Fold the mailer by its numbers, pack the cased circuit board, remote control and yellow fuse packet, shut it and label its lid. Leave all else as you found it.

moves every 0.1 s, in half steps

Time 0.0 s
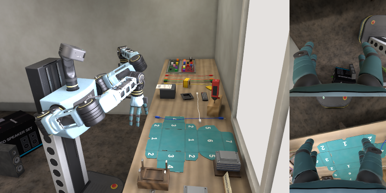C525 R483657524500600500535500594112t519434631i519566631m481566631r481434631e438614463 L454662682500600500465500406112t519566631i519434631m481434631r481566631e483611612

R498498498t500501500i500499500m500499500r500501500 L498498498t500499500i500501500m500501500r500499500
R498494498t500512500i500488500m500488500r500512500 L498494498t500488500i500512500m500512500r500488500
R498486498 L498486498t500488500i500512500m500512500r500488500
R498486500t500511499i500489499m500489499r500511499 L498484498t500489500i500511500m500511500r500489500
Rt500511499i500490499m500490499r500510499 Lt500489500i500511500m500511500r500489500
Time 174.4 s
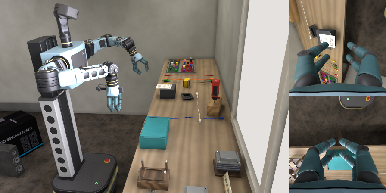C525 R452647535500600500519500598008t518488631i519512631m481512631r481489631e392586486 L489641668543590491412544517044t518530631i519470631m481470631r481530631e419596731

B495515499
hold
hold
hold
hold
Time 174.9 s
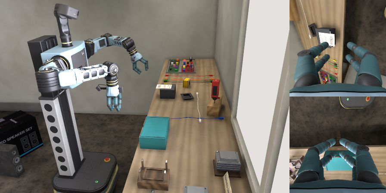C525 R452647536500600500519500598008t518488631i519512631m481512631r481489631e392586490 L489641669543590491412544517044t518530631i519470631m481470631r481530631e419596735

hold
hold
hold
hold
L502522514494500471500t500497500i500503500m500503500r500497500
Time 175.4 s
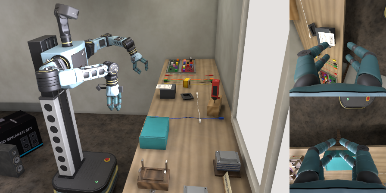C525 R452647537500600500519500598008t518488631i519512631m481512631r481489631e392586490 L489641670544590491412544517043t518530631i519470631m481470631r481530631e418596735

L504546532488500441500t500494500i500505500m500505500r500495500
L505560540483500424500t500492499i500512498m500512498r500488498
L507560533483502424500t500496500i500504500m500504500r500496500
L524570515488504441500t500496501i500504501m500504501r500496501
L556590494t500496501i500503501m500503501r500497501
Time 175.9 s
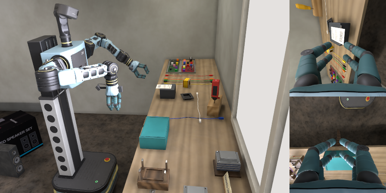C525 R451647537500600500519500598008t518488631i519512631m481512631r481489631e392586490 L493652676578561485440579511029t518522631i519478631m481478631r481522631e403594739

L563582485498502486500t500490497i500515496m500515496r500485496
L545554488t500479491i500532485m500532485r500468485
L518522496502500498500t500501501i500499501m500499501r500501501
Lt500508503i500489504m500489504r500511504
hold
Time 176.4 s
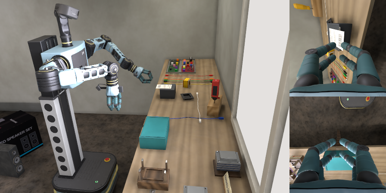C525 R452647537500600500519500598008t518488631i519512631m481512631r481489631e392586490 L501662675581556484445583511015t518517631i519486630m481485630r481515630e412599737

hold
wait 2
L498498498
L498498498
hold
hold
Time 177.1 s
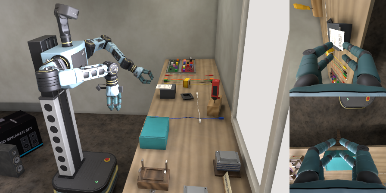C525 R452647537500600500519500598008t518488631i519512631m481512631r481489631e392586490 L502662674581556484445583511022t518519631i519481631m481481631r481519631e413600737

L504502499500500498500
L520514499498500488500
L538530497495500478500
L544542494495502480500
L537544493
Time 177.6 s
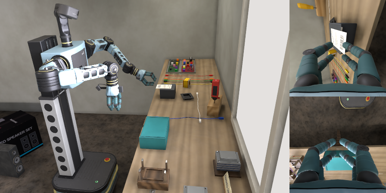C525 R452647537500600500519500598008t518488631i519512631m481512631r481489631e392586490 L508667674586548483453588509022t518519631i519481631m481481631r481519631e417603735

L525542492
L518536496
L516530496
L520522495
L522514495
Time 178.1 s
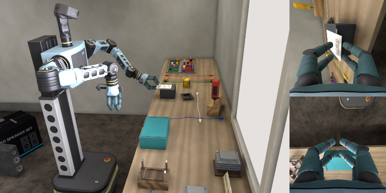C525 R452647537500600500519500598008t518488631i519512631m481512631r481489631e392586490 L513674673587547482454588509022t518519631i519481631m481481631r481519631e422607732

L520508495e521504489
L512504498
hold
hold
hold
hold
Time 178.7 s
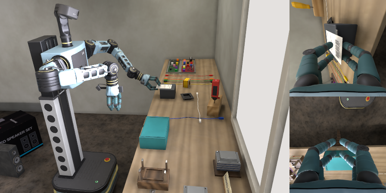C525 R452647537500600500519500598008t518488631i519512631m481512631r481489631e392586490 L515675672586547482454588509022t518519631i519481631m481481631r481519631e425608731

hold
hold
Le492518499
Le484524502
Le480528503
Le480530501
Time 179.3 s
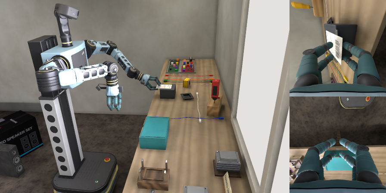C525 R452647537500600500519500598008t518488631i519512631m481512631r481489631e392586490 L515675672586547482454588509022t518519631i519481631m481481631r481519631e423611731

Le480530501
Le478536499
Le477538497
Le473542496
Le471544494
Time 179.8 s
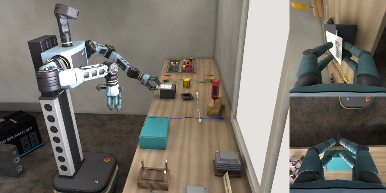C525 R452647537500600500519500598008t518488631i519512631m481512631r481489631e392586490 L515675672586547482454588510022t518519631i519481631m481481631r481519631e418618731

Le469548492
Lt500496500i500505500m500505500r500495500e470546490
L498498502500498498500
Lt500496500m500505500r500495500
L500498500t500496500i500505500m500505500r500495500
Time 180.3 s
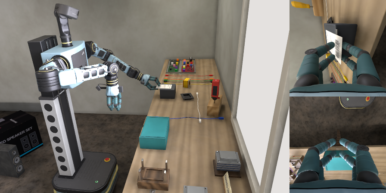C525 R452647537500600500519500598008t518488631i519512631m481512631r481489631e392586490 L515675672586547483454588509014t518515631i519485631m481486631r481515631e413625730

Lt500496500i500505500m500505500r500495500
Lt500496500i500505500m500505500r500495500
Lt500496500i500505500m500505500r500495500
L498498500t500496500i500505500m500505500r500495500
Lt500496500i500505500m500505500r500495500
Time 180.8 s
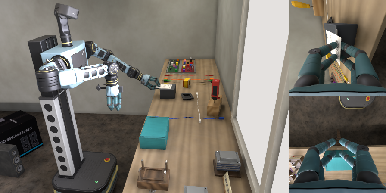C525 R452647537500600500519500598008t518488631i519512631m481512631r481489631e392586490 L515675672587547483454588509000t518509631i519492631m481492631r481508631e413625730

Lt500495500i500502500m500500499
Lt500498499i500504498m500505498r500496498
Lt500495497i500510495m500511495r500490495
Lt500492495i500517491m500517492r500485492
Lt500491495r500484491
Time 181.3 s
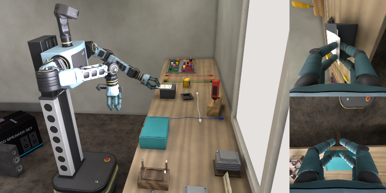C525 R452647537500600500519500598008t518488631i519512631m481512631r481489631e392586490 L515675672587547483454588509000t518507630i519493631m481493631r481507631e413625730

Lm500516492
Lt500492496r500485492
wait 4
L496500501500500498500
L494496501498500488500
L492490501495500476500
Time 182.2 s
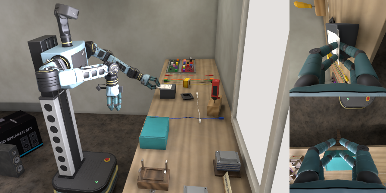C525 R452647537500600500519500598008t518488631i519512631m481512631r481489631e392586490 L515674672588545483456589509000t518506630i519494630m481494631r481506630e412626729

L488486502494500469500
L480474503493500467500
L467456507494500469500
L453438512494500473500
L437422515497500478500
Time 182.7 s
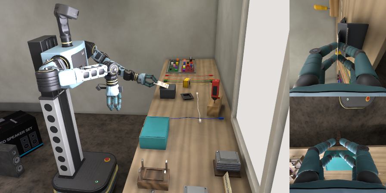C525 R452647537500600500519500598008t518488631i519512631m481512631r481489631e392586490 L511668673595525481476597505000t518506629i519494630m481494631r481505630e402631729

L426414508498508484500
L422414474499534492500
L419422436500562498500
L417428412503582504500
L416436405505588505500
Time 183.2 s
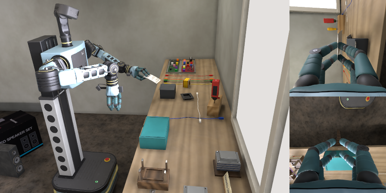C525 R452647537500600500519500598008t518488631i519512631m481512631r481489631e392586490 L494650664584520450482598510000t518506629i519494630m481494631r481505630e391615737

L416448403505588503500
L417462394503584504500
L422480386502578502500
L423492377502574500500e566516495
L424500375502572500500e587514490
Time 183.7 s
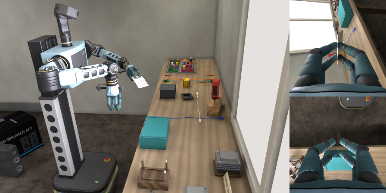C525 R452647537500600500519500598008t518488631i519512631m481512631r481489631e392586490 L477644640544523413490597521000t518506629i519494630m481494631r481505630e394616737

L425502377502572500500e594528479
L425504377502572502500t500494498m500516492r500486493e594552465
L424506375504572501500e593578443
L424506373504572501500e594594422
L430504385506566499500
